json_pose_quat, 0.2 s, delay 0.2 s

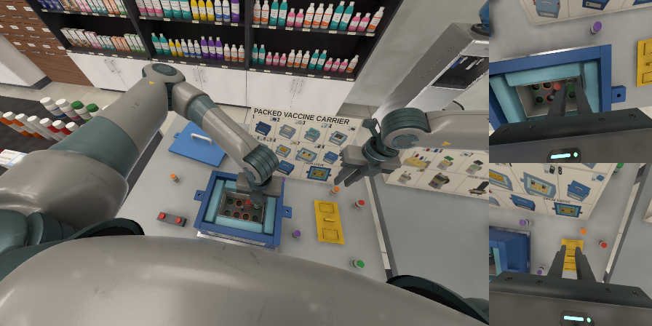R 428 -281 178, 0 0 -100, -1 -100 0, 23. L 329 -1 110, 0 -5 -100, -1 -100 5, 21. Base. Camera 123 10 695, 52 10 -85, 18 -98 0
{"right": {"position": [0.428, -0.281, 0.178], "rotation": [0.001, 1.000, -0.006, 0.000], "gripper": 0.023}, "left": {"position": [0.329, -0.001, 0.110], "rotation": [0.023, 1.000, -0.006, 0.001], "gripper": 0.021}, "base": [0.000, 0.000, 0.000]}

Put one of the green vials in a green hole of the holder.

{"right": {"position": [0.427, -0.281, 0.178]}, "left": {"position": [0.329, 0.000, 0.097], "rotation": [0.027, 1.000, -0.006, 0.001], "gripper": 0.011}}
